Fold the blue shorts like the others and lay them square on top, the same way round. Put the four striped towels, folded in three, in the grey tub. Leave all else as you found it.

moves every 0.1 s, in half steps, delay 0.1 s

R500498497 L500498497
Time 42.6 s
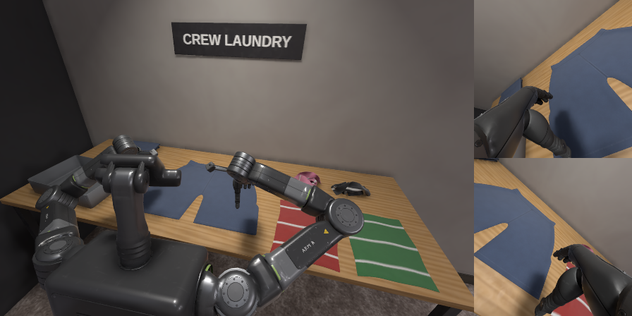C530 R506635411500600500518500598096t515488623i521606624m504606625r487607622l472604602e571609355 L407643455500600500482500402096t515512623i521394624m504394625r487393622l472396602e342635399

B501502496
B504508487
B508515475
B511522462
B515529451
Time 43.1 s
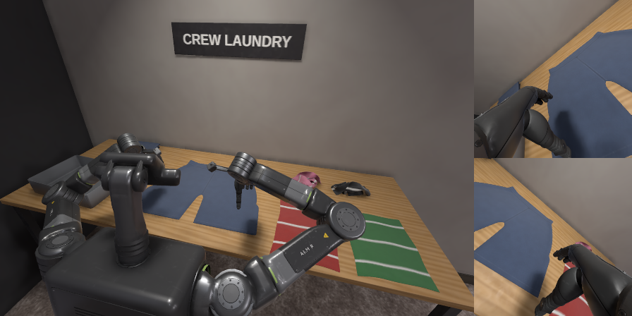C530 R508635410500600500523500597096t515488623i521606624m504606625r487607622l472604602e570609352 L411643459500600500477500403096t515512623i521394624m504394625r487393622l472396602e343635405

B519534441
L497498500 B521538434
B522541429
B524543425
B524543425
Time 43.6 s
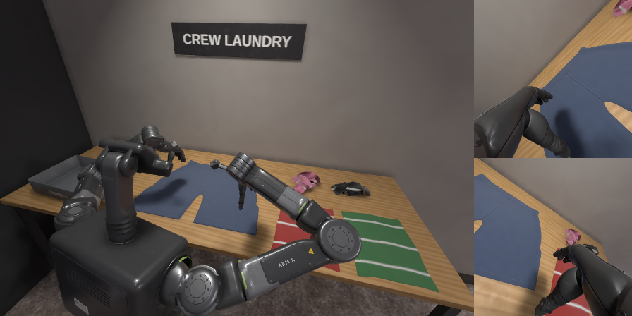C530 R514635408500600500546500589096t515488623i521606624m504606625r487607622l472604602e561609337 L431643479500600500454500411096t515512623i521394624m504394625r487393622l472396602e352635440

B524542427
B523540430
B520536437
B517531446
B514526455
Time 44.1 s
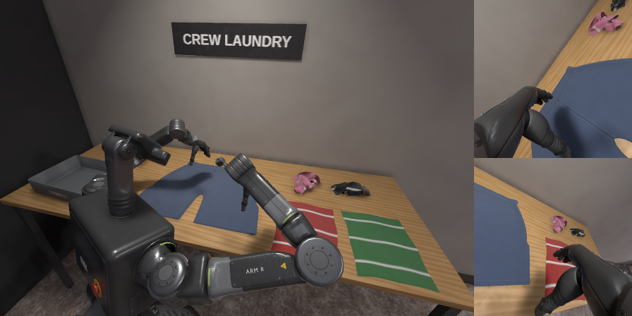C530 R519635404500600500568500574096t515488623i521606624m504606625r487607622l472604602e546609322 L458644494500600500433500426096t515512623i521394624m504394625r487393622l472396602e372635478

B510519466
B506512479
B502505491
hold
hold
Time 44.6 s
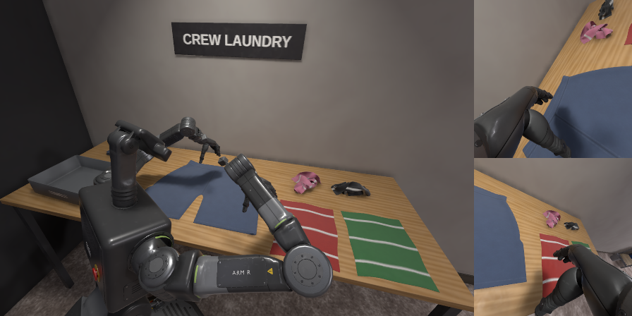C530 R521635401500600500574500567096t515488623i521606624m504606625r487607622l472604602e539609317 L468644497500600500426500433096t515512623i521394624m504394625r487393622l472396602e383635491

hold
hold
R499502502500498500500t500501500r500499500l500499500 L506502502500498500500t500499500r500501500l500501500
R499506502500496500500t500502501i500498501m500497500r500497500l500498501 L513502503500496500500t500498501i500502501m500503500r500503500l500502501
R500510503500494500500t500505501m500499500 L519506506500494500500t500496501m500501500
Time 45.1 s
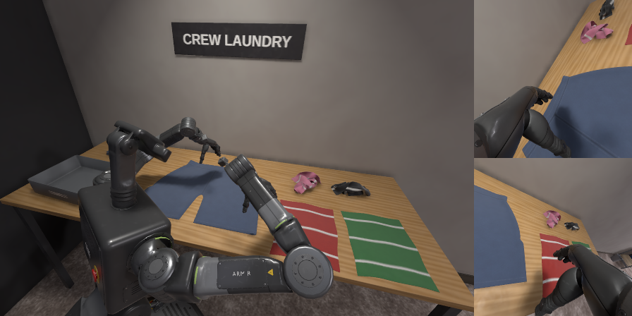C530 R521635401500600500573500568096t515489623i521606624m504606625r487606622l472603603e539609317 L469644497500600500427500432096t515511623i521394624m504394625r488394622l472397603e384635491

R500516506500490500500m500498500r500498500 L526510510500490500500t500496501m500502500r500502500
R499520510500488500500t500504501i500498501r500497500l500498501 L534514513500488500500t500495501i500502501r500503500l500502501
R498524511500486500500t500508501i500495501m500497500r500495500l500496502 L539516516501486498500t500491502i500505501m500502500r500505500l500504502
R499526513501486498500t500502500i500495500m500495500l500499501 L544516517501486498500t500498500i500505500m500505500l500501501
R501528511501484498500t500503500i500498500m500495500r500495500l500498501 L544518517500484500500t500497500i500502500m500505500r500505500l500502501
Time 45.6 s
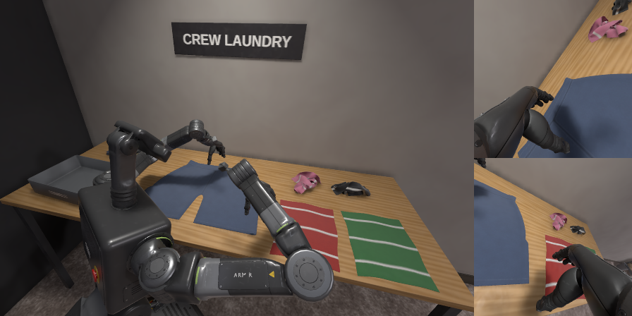C530 R521641404500600499566501575089t515497625i521598626m504603625r488600622l472600604e540612317 L478647501500600500434500425089t515503625i521402626m504397625r488400622l472400604e391636491

R499526510500484500500i500503498m500495500l500499500 L544516517502484501500m500505500l500501500
R498526511502486501500t500504500i500502498m500495500r500495500l501497502 L544516517503486500500t500497499i500499498m500505500r500505500l500503502
R499524513502486501500i500498498m500495500l500496502 L544518517501486498500t500497500i500502498m500505500l500504502
R498526511500486500500t500504500i500503499m500499500r500499500l500497502 L541518517501486498500t500496500i500504498m500505500r500505500l501506503
R498526511500484500500t500516500i500498501m500495500r500498500l500496502 L542516516500486500500t499496500i500501499m500505500
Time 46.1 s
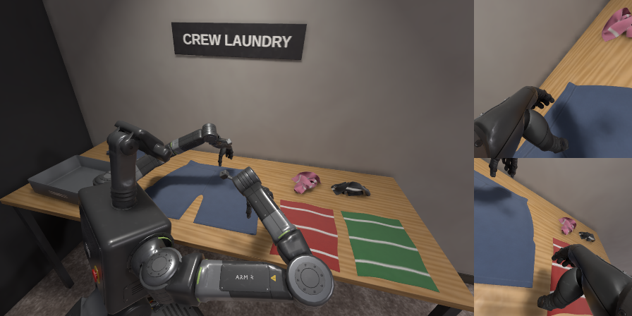C530 R521648407500600500555500583079t515501625i521594626m504595625r488594622l472596606e540617316 L490653505500600500445500417079t515500625i521407626m504405625r488406622l472404606e403637489

R499526513500484500500t500503500i500497500m500495500r500495500l500494502 L544516517500484500500t500496500i500504500m500505500r500505500l500505502
R501526511501486498500t500502500i500491499m500495500l500496501 L544516517501484498500t500496500i500505500m500505500
R501526511501486498500t500499499m500495500r500495500l500497501 L542518518501486498500t500494500i500504500m500502500r500505500l500505501
R498526511500486500500i500494499m500495500r500496500l500497501 L541518517501486498500t501482499i500509500m500505500
R499526513500486500500t500503500m500495500r500495500l500494501 L541516517501484498500t500498500i500504500r500504500l500505500e547490480
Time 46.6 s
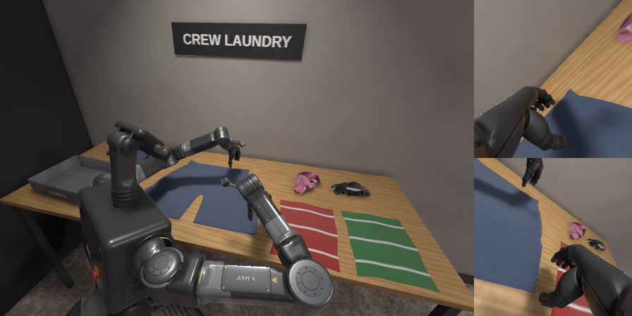C530 R522656411500600500544500590066t515508624i521588625m504588625r488588622l472591608e541621317 L501658510500600499456499410066t515492625i521412625m504412625r488413622l473412609e415637485

R498526511500484500500t500503500i500495500m500495500r500495500 L542518516500484500500t500499500i500504500m500505500r500504500e549488477
R498526511502484501500t500509500i500496500m500498500r500495500l500495500 L542516518501486498500t500497500i500503500m500502500r500505500l500504500
R499526513502486501500t501520498i500490500m500496500r500496500 L544518517501486498500t500485498i500507499m500503499r500504500l500503500
R499524513500486500500t500503500i500496500m500496500r500496500l500496500 L542516518501486498500t500498500i500504500m500504500r500504500l500504500
R498520511500488500500t499498500i500497500m500495500r500497500 L535514515502488501500t499502500m500505500
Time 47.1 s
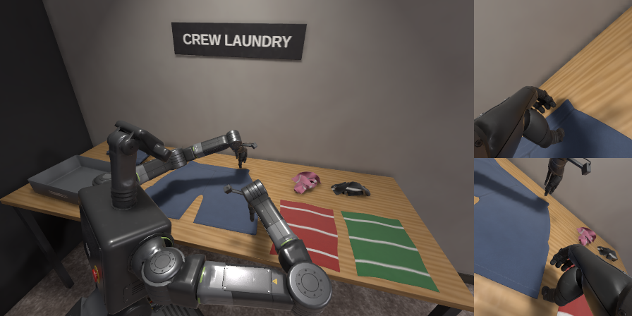C530 R522663414500600500531500595044t516522624i521578625m504582625r488581622l472582609e541625317 L513663515500600499469499405044t516479624i521422625m504418625r488419622l472418609e428635479

R498518509501490498500t499494501i500499500m500496500r500497500l500497500 L528510514503488500500t499505501i500501501m500504501r500503500l500502500
R498512506501492498500 L522508508501492498500t500496500i500502500m500499500
R497508503500494500500 L514506505501494498500t501491499i500505500m500499500
R497504503 L506500502t500501500i501500500m500502500
Li500499500
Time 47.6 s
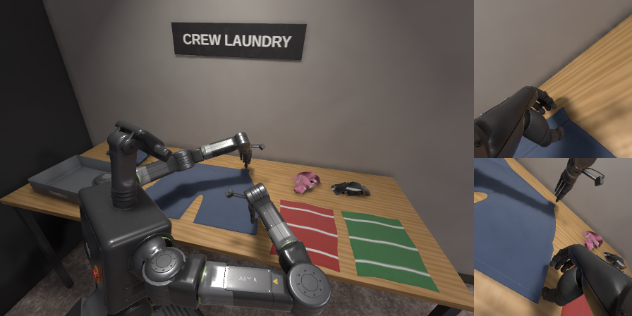C530 R522667416500600500524500597046t515517625i521577625m504577625r488578622l472579609e541628318 L520666518500600500476500403042t515479624i521424625m504420625r488422622l472420609e438632471

Li500498500
hold
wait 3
R496494499 L496496499
hold
hold
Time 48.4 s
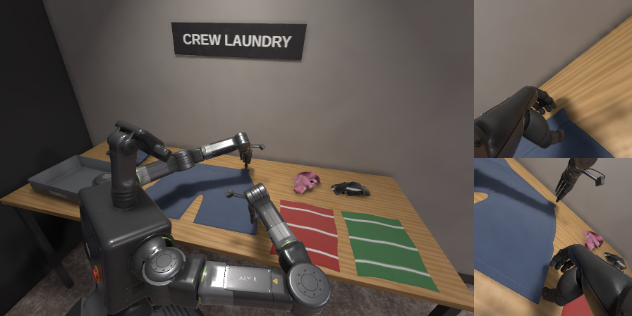C530 R522667416500600500524500597045t515517625i521577625m504577625r488578622l472579609e541628318 L520666518500600500477500403045t515483624i521423626m504423625r488423622l472420609e439632471

hold
R498504499 L497504497500498500500
R498510499 L496510499500496500500
R498516499 L496518499500496500500
R498520499 L496524499500494500500
R498530499e500508497 L497532497500492500500
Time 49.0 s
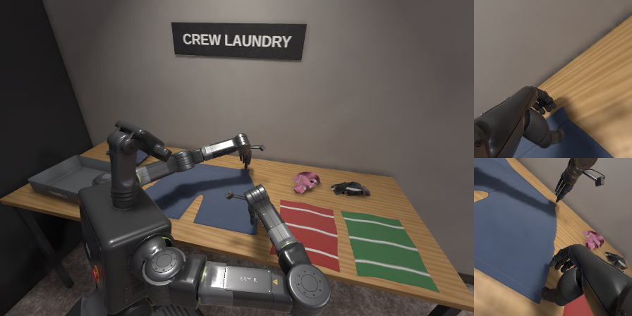C530 R522669416500600500523500597045t515517625i521577625m504577625r488578622l472579609e541629318 L520668518500600500479500402045t515483624i521423626m504423625r488423622l472420609e438633471

R498534499 L498538499500490500500
R500530500 L497534500500490500500
R500526500 L496528499500490500500
R500518500 L496520499
R497512500 L496514499500496500500
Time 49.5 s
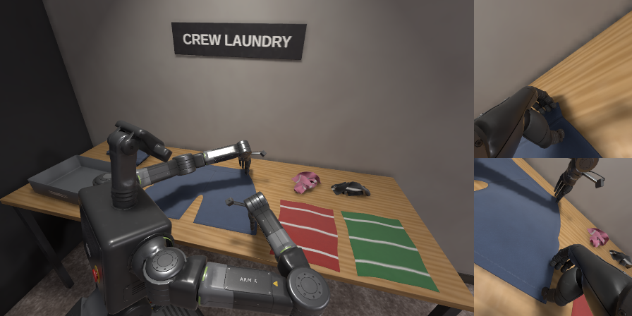C530 R522677416500600500523500597045t515517625i521577625m504577625r488577622l472579609e541631317 L520677518500600500487500401045t515483624i521423626m504423625r488423622l472420609e440637469

R497506500 L497506500
hold
hold
hold
L496500499
R498500499 L496502499
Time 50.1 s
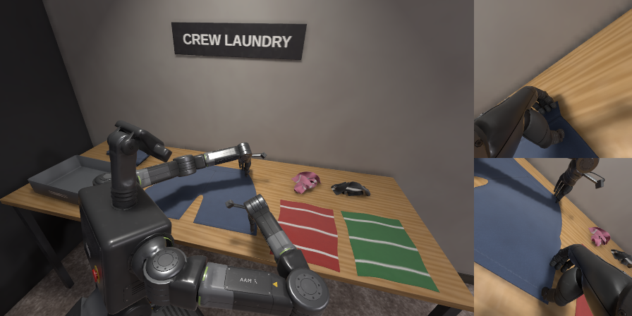C530 R522679416500600500523500597045t515517625i521577625m504577625r488577622l472579609e541633317 L520679518500600500489500401045t515483624i521423626m504423625r488423622l472420609e441638468

R498502499 L496504499
R497504500
hold
L497502500
hold
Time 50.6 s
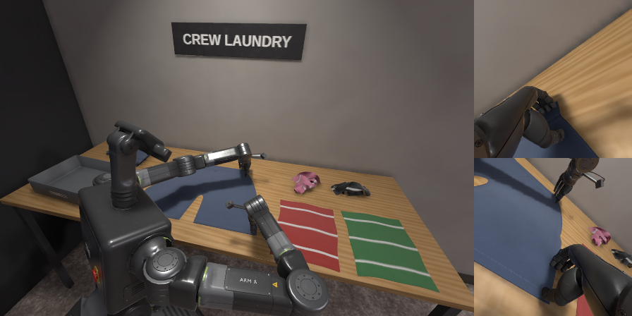C530 R522680416500600500524500597045t515517625i521577625m504577625r488577622l472579609e541633317 L519680518500600500489500401045t515483624i521423626m504423625r488423622l472420609e441638468

Ri501500500 Lm499499500
hold
L496502499
R497502500 L496504499i501499500
R497504500 L496506499
Ri500501500 L497508500
R498506499 L497508500
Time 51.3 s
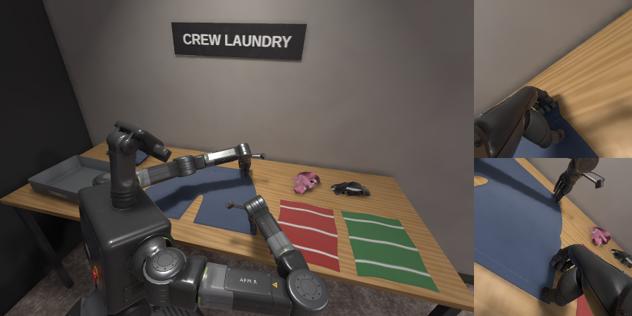C530 R522680416500600500524500597045t515517625i521576625m504577625r488577622l472579609e541633317 L519680518500600501489501401045t515483624i521423625m504423625r488423622l472420609e441638468

Lm500499501
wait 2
R499504502503500500500t500503500i500499500m500499500r500495500l500496500 L497504497t500497500i500501500m500500501r500505500l500505500
R499502502504500498500t501511498i500495499m500497499r500494500l500495500 L497502497500500500500t501489499i500505500m500502500r500506500l500506500
R499502502504500498500t502523495i500490498m500494498 L495502496t502478495i500511498m500506498
R499502504t503533490i499484497m500491498r500497500l500497500 L497502495t503469490i499518496m500510497r500503500l500504500
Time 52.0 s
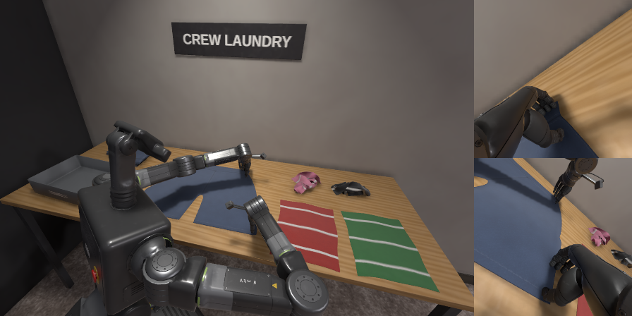C530 R522680416500600501523499597043t515518624i521575625m504576625r488574622l472576609e541633317 L520680518500600501489501401042t515480624i521424625m504423625r488426622l472424609e441639468

R499500504t503529490i499484497m500491498r500497500l500497500 L497502495t503472490i499517496m500510498r500504500l500504500
R499498504t502517494i499488498m500492499r500495500l500495500 L495500493t501485495m500507500r500505500l500505500
Rt500506499i500491498m500494499r500494500l501493500 L495498493t500497500i500506499m500505500r500506500l500506500
R499498504t500503500i500492498m500496500r500494500l501493500 L495498493t499502503i500504500m500504501r500506500l500506500
R500498506t500502500i500493498m500496500r500494500l500494500 L497498495t498522508i501493503m500499502r500501500l500501500
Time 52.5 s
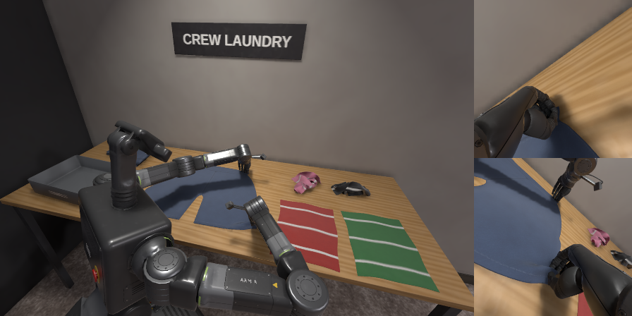C530 R523680417500600502523498597003t517546618i520563624m504564623r488567622l472569609e541634317 L519680516500600501489501401000t517450616i520441622m504436623r488433622l472431609e440640469

R500498506i500493499 L497498495t498519507i501494503r500501500l500501500
R499498504t500502500m500497500r500497500l500497500 L498500493t499511504r500503500l500503500
R499500504t500506498i500492498m500497500r500498500 L497502495t500494499i500501500m500501500
R500500506t501510497i500490497m500496499r500498500l500498500 L497502495t501484495i500506498m500504499
R500500506t501514494i500489496m500495498r500498500l500498500 L497502495t502477491i499511496m500506498
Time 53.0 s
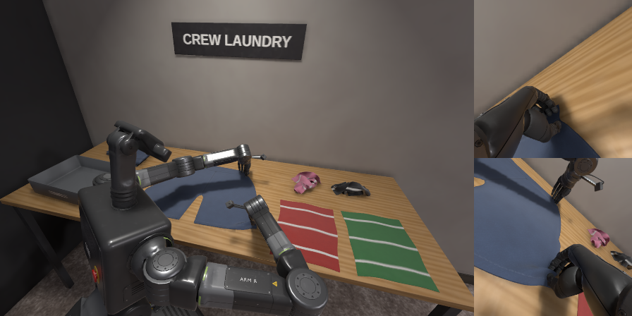C530 R523680419501600502523498597002t517544620i521561624m504561624r488560622l472562609e541634318 L519680515500600501489501401015t516466623i521436625m504435625r488438622l472436609e439640469

R500500506t501516493i499487495m500494498 L497502495t503475488i499514495m500508497r500501500l500501500
R499500504t502518492i499485495m500493498r500498500l500498500 L497500495
R499500504t502519491i499484495m500493498 L497498495t503486493i500512496m501505499r500502500l500502500
R499500504t502520490i499483494m501492497r500498500l500498500 L497500495t503490495i500511496l500502500
R499500507t502521489i499482493m501491497r500498500l500498500 L495500493t499513507i500500502m500499503r500505500l500505500
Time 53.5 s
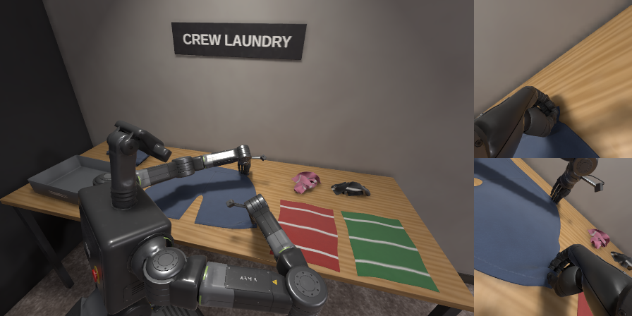C530 R523680420501600502523498597000t517545620i521561625m504560624r488558622l472560609e541634320 L519680514500600501489501401000t516447617i521441624m504443622r488440622l472438609e439641469

R499500507i499481493r500498500 L497500492t499512507m499500503r500505500l500505500
Ri500481493m500491497l500498500 Lt499509506i500502501m499501502r500505500l501505500
Rt502522489r500499500 Lt500501502i500505500m500504501r500505500l501505500
Ri500481492m500491496r500499500 Lt500496500i500506499m500505500r500505500l500505500
Rt502523488i500480492r500498500l500499500 Lt500495500i500506500m500505500r500505500l500505500
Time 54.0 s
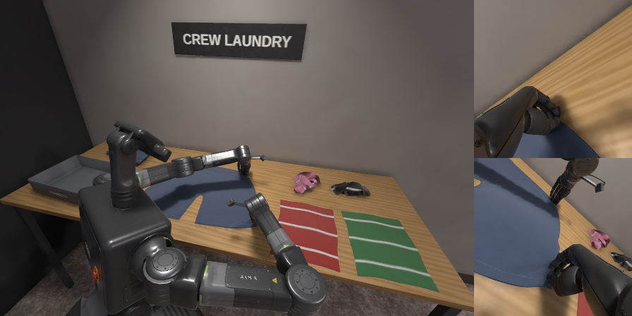C530 R523680421501600502523497597000t517545621i520561625m504559625r488555622l472557609e541634321 L519680513500600501489501401000t515458624i521443626m504444625r488447622l473445609e438641470

Rm500490496 Li500506500m500505500r500505500l500504500
Li500506500m500505500
Li500507498m500506500
Rt503524488r500499500l501499500 Lt502486496i499509497m500503498
Rm501490496 Lt504472489i498514494m501506496
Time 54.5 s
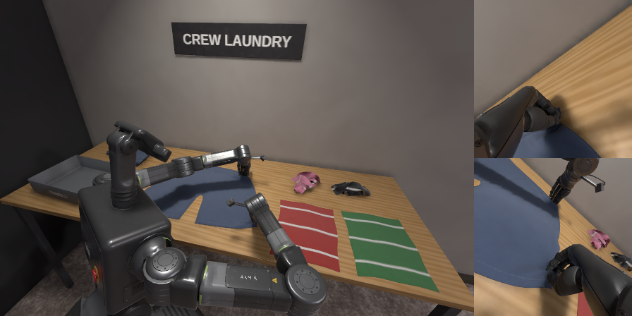C530 R523680421501600503523497597000t516545621i524558625m503558625r488553622l472556609e541634321 L519680513500600501489501401000t514457626i521449626m504450626r488453622l472451609e438641470

Lt506460480i497520491m501508495
Rt504524487i496481493l500499500 Lt507462480i498521490
Ri496481492m501489495r500499500
R498500499 L497500500
R498496499t504525486i498480491l500499500 L496496499
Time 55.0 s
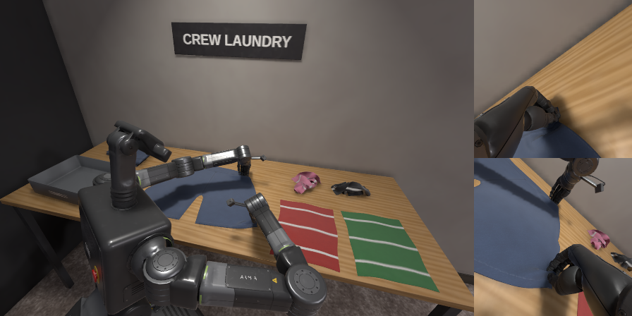C530 R523680421501600503523497597000t515546621i522559626m503558625r488552622l473554609e541634321 L519680513500600501488501401000t513451624i522449626m503451625r488453622l472451609e438641470

R497490500 L494492500t507467482
R497484500t505525487 L494486500
R494480500 L496482499
R494476498 L496478499
R494474500m502489495 L494476500e499484504
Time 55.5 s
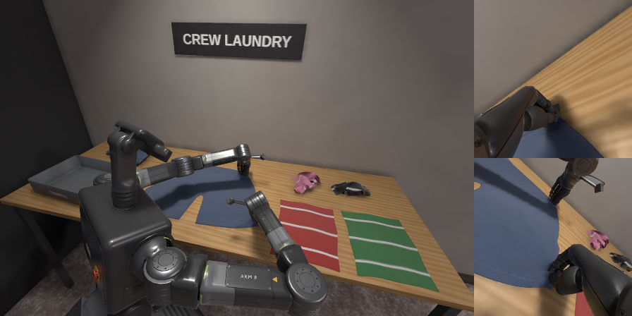C530 R523678421500600502523498597000t513546621i518559626m503558625r488552622l473553609e541633321 L518678513500600501489501401000t513450624i522449626m503451625r488453622l472451609e438640470

R494474500r500499500 L493476502e499484504
R494476500 L494480500e502488501
R497480500 L494484500t502506501i499501500m501499501r500496500l500496500
R497486500 L496486499
R497488500 L496490499m501499500l500497500
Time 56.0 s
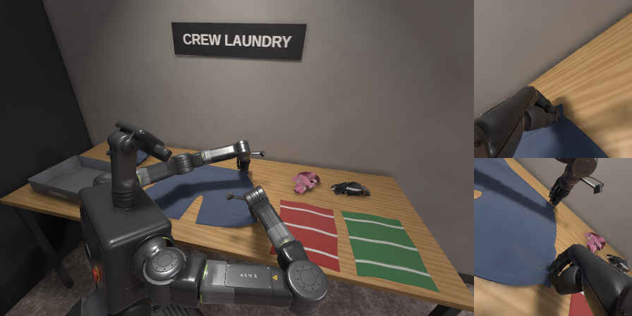C530 R522672421501600502523498597000t513546621i518560626m504558625r488551622l473553609e542630322 L518673513500600501489501401000t513451624i522449626m503451625r488453622l472451609e437637471

Lt501501499i500502499
Lt501498499i500503499
L497498500t501497498i500503499
Lt501498499
Li500502499
Lt500498499
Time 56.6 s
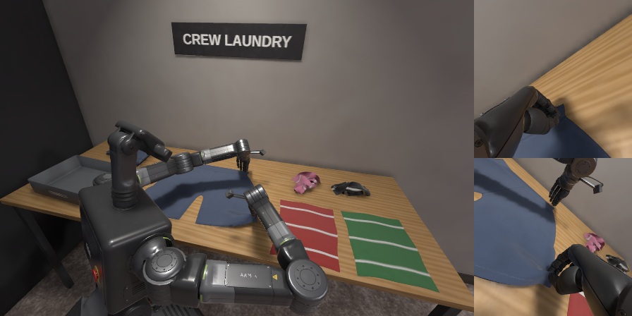C530 R522671422500600502523498597000t513546621i518560626m504558625r488551622l473553609e542630322 L517672513500600501489501401000t514456624i522448626m504451625r488449622l472447609e437637472

hold
hold
L498498496500498500500
L500498494500496500500
L498498493500494500500t500501500i500500499m499497501r500498500l500498500
L499498492500492500500t500504500i500498500m499496501r500497500l500497500
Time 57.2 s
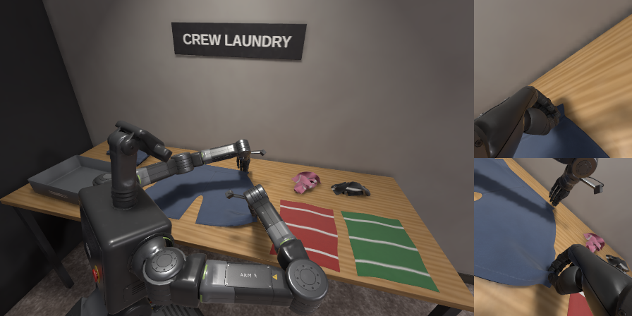C530 R522671422500600502523498597000t513546621i518560626m504558625r488551622l473553609e542630322 L518672512500600501490501401000t514456623i522448626m504451625r488449622l472447609e438637471

L501498490500492500500t500511500i501490501m499491501r500493500l499492500
L502498489501490498500t500506500i501495500m500495500r500496500l500497500
L501498487500490500500t500509500i499493500m500492500r500492500l500493500
L501500487500490500500t500504501i499498500m501496500r500496500l501497500
L499498489500492500500t501508501i499493500m501492500r500492500l500492500
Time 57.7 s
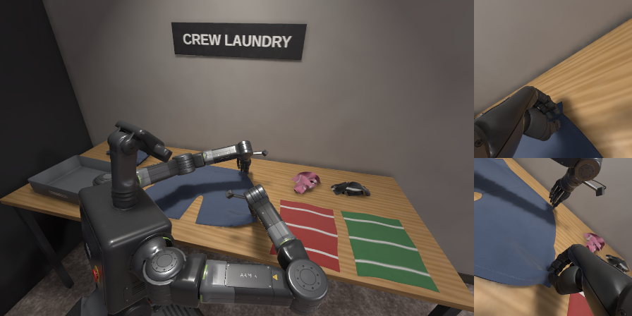C530 R522671421500600502523498597000t513546621i518560626m504558625r488551622l473553609e542630322 L518672510500600501498501400008t514465623i523441626m503442625r488443622l472441609e440636469

L499500489500492500500t501503501i499497500m500497500r500496500l500496500
L499500489500492500500t501506500i499493500m500494500r500493500l500493500
L501500490500492500500t500501500i499498500m500499500r500498500l500498500
L501500490500492500500t500506500i500494500m500494500r500494500l500494500
L499500489500494500500t500501500i500499500m500498500r500498500l500498500
